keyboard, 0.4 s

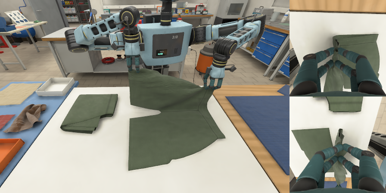R -56 292 576, 0 100 0, -2 0 100, 0, tips 18 6 127, 19 18 129, -19 8 132, -19 -7 132. L 348 409 579, 0 100 0, 2 0 -100, 1, tips 18 5 127, 19 -12 128, -19 -16 129, -19 0 127. Base. Camera 571, -1 62 78, 100 1 0

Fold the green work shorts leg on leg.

R> d1 f6 s16 L> d1 f2 s9 x1
